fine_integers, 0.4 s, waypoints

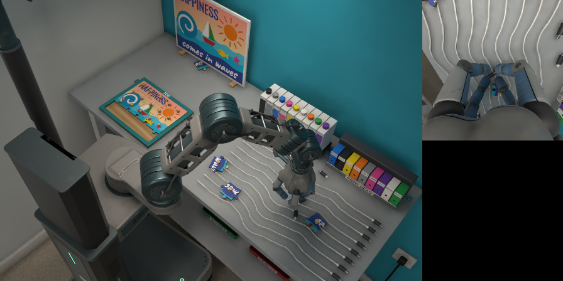R 335 -448 67, 0 1 -100, 51 -86 -1, 21, tips 0 -20 157, 20 0 157, 0 20 157, -20 0 157. Base. Camera -429 -682 1270, 51 37 -77, 60 -80 1
33474,-44793,6742,-30233,-8215,9,2140,0,-2007,15719,2011,0,15720,0,2033,15719,-2013,0,15698,0,0,0

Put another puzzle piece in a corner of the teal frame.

33235,-55085,5941,-30513,-7410,-31,2100,0,-2013,15717,2021,0,15716,0,2044,15716,-1975,0,15694,10,0,2
